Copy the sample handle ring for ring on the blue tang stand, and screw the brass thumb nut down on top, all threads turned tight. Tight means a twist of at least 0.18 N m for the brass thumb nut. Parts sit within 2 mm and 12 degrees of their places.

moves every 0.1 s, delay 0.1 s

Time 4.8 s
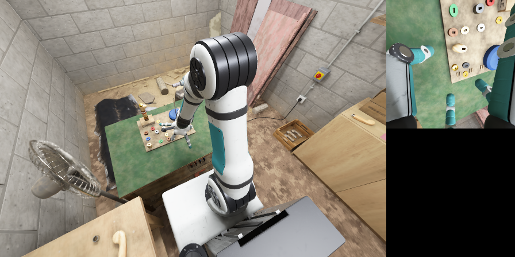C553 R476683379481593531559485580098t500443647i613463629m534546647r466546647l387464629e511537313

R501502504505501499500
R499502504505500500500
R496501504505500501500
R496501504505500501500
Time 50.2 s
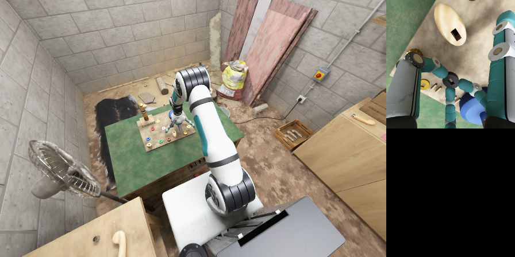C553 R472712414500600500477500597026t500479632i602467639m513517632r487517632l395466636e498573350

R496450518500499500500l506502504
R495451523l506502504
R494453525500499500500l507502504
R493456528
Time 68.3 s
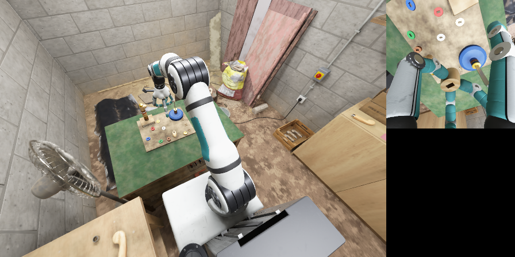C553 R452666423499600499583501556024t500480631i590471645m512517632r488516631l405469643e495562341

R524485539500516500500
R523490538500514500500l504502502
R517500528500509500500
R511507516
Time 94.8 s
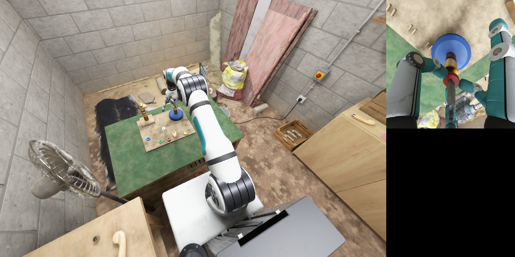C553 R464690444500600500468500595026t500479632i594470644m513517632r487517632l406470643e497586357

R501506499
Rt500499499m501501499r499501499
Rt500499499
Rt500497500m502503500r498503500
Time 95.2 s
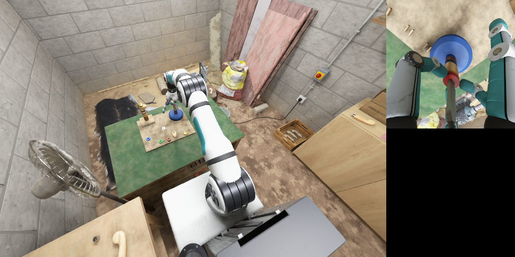C553 R464693444500600500468500595029t500478632i594470644m514519632r486518632l406470643e497588357

Rt500496500m502503500r498503500
Rt500496500i505498497r498503500l495498497
R501497499t500497500i510497493r499502500l490497493
R501488499t500498501i514496490m501501501r499502501l490497493
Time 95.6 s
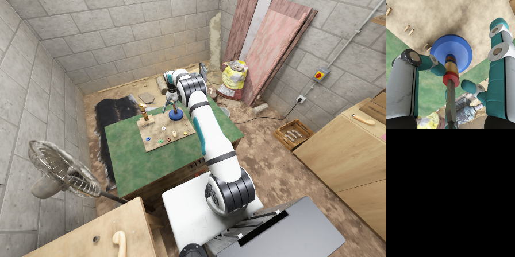C553 R464693444500600500468500595037t500474632i596469643m516521632r484521632l404469642e497588357

R502475499i513496490l491497493
R502461499i510497492l490496492
R500453498i506498494m500501500l491497493
R495454490500501500500i504499497
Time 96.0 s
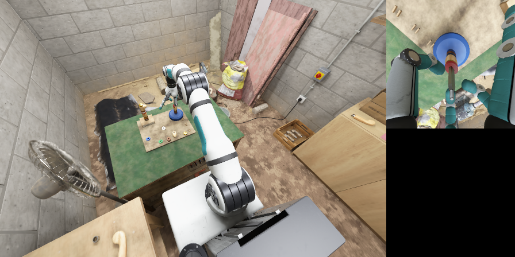C553 R464680444500600500468500595039t500472633i610465632m516522633r484522633l392465633e498582355

R489462481500502500500i502499498
R482485471500502500500l498500498
R478508464500502500500l498499498
R477524463499503500500
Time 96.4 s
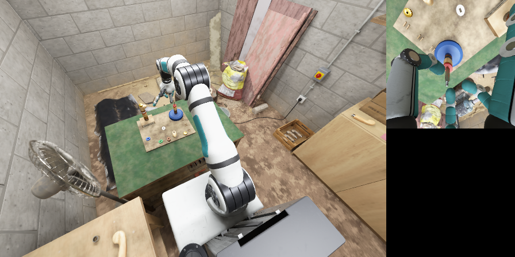C553 R457670435500600501470499595040t500472633i612464629m516523632r484522633l389464631e497570349

R479531467499503500500
R482537471500503500500l499500499
R485540474500503501500
R487541476500503501500
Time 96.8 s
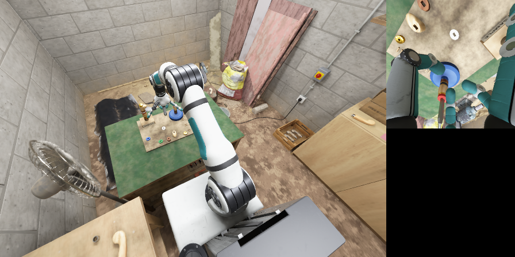C553 R448685421501600500475500597040t500472633i612463629m516523632r484522633l388463630e492569344

R489543480
R491545484500502500500l498499498
R494544488500503501500
R497536492
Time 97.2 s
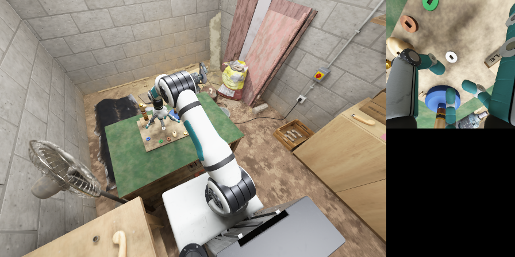C553 R443704413501600500479500598040t500472633i612463629m516523632r484522633l388464630e486575346

R500525496l499500499
R501512499
R501503500500500500500
hold
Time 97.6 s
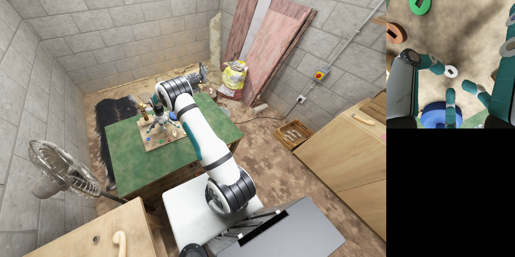C553 R442714412500600500480500598040t500472633i612463629m516523632r484522633l388464630e483582348

R501499499l498499498
R501500499
R501504499
R501509500l500500499
R501511500
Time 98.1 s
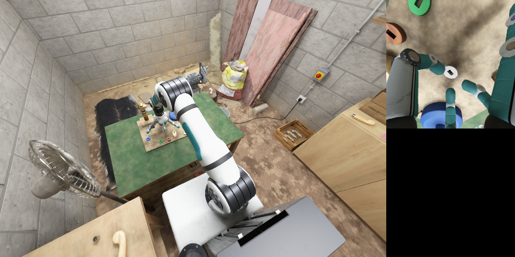C553 R442715412500600500480500598040t500472633i612463629m516523632r484522633l387463629e483583348

R501511500
R502509499
R502505499t500502500m499499500r501499500l499500500
R501502500t500505500m497496500r503496500
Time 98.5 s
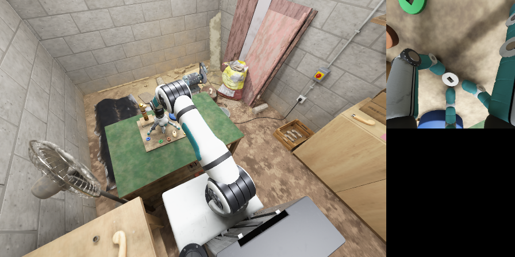C553 R442720412500600500480500598040t500472633i612463629m516523632r484522633l388464629e482587349

R501501500t500509500m495493500r505493500
Rt500511500m494491500r506491500
Rt500501499m499499499r501499499
Rt500501497i497501503m499498497r501498497l503501502
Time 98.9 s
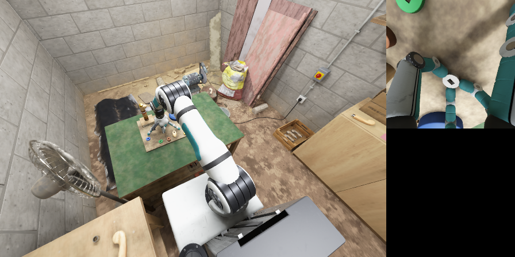C553 R442721412500600500480500598027t500479633i612463629m513518633r487518633l387463629e482587350

Rt500503495i494502505m498497495r503497495l506502505
Rt500504497m498497497r503497497l506502505
Rt500504498i494502505m497497499l506502505
R501494499i494502505r502497499l506502505
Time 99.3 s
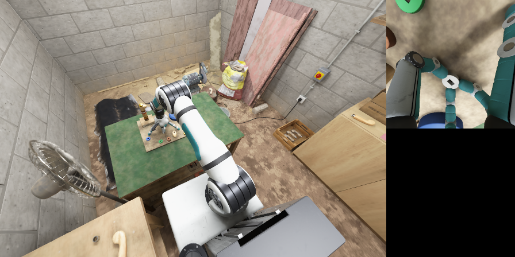C553 R442721412500600500480500598026t500479631i609465633m513517631r487517631l391465633e482587350

R502485500i494502505l506502505
R502472501i494502505l506502504
R503459503i494502504l506502504
R506452506i494502504r503497498l507502504
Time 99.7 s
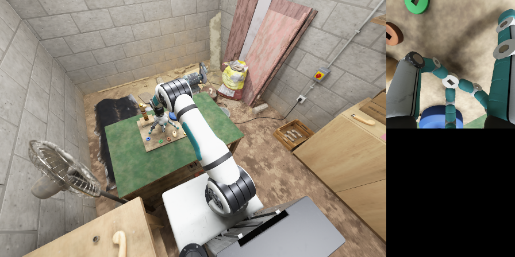C553 R443715412500600500480500598026t500479631i603467638m513517632r487517632l398467638e483583348

R508450510i497501502l507502504
R510451514500499500500i496501502l507502504
R512453517l507502503
R515456520
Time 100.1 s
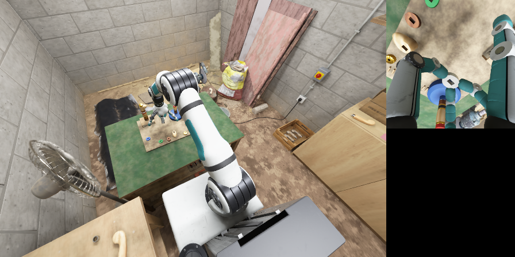C553 R445694416500600500479500598026t500479631i598468641m513517632r487517632l406469642e488571345

R517459524i497501502l503501502
R520462528i496501502
R522465531500499500500
R523471533i499501500
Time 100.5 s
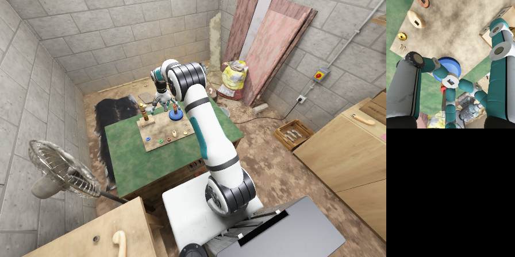C553 R452676427500600500479500598026t500479631i593470644m513517632r487517632l410471645e494568345

R524477534t500503499i499501500m497497497
R522487530i498501501
R516498521
R509504512
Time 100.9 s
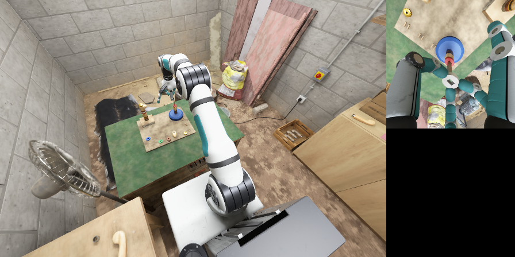C553 R462666441499600500478500598026t500479632i591471644m512517632r487517632l410471645e498573350

hold
hold
hold
hold
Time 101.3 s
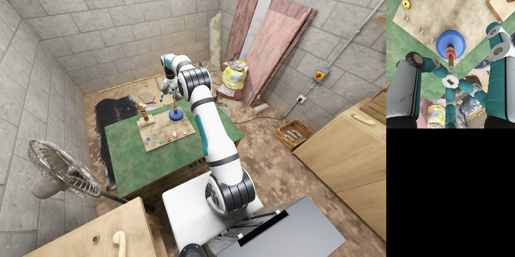C553 R464667444500600500478500598026t500479632i589471645m512517632r487517632l410471645e499576352

R500506499499501499500
R500513499499502498500
R500514499
R501511499500500499500
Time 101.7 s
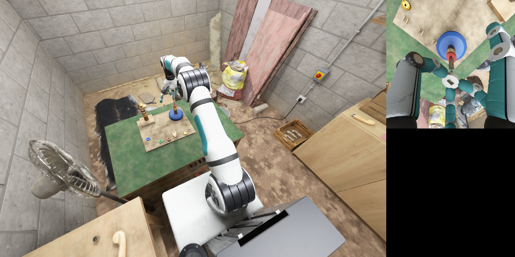C553 R464670444501600499479501598026t500479632i589471645m512517632r487517632l410471645e498578353

R502509499
R501508499
R501509499
R501510500
